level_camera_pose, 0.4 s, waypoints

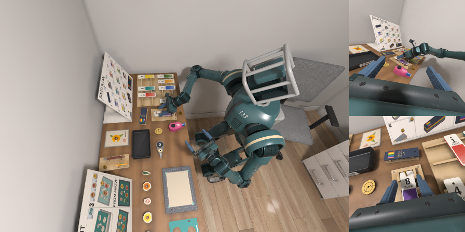R -26 959 674, -72 68 -9, -12 0 99, 51. L 176 818 412, -56 7 83, 82 -9 56, 110. Base. Camera 1004, 6 83 55, 100 -7 0
R494740419428568491488500599051 L544705353444507583582491556110 B500500500

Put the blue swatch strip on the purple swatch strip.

R496731435427568491488500599051
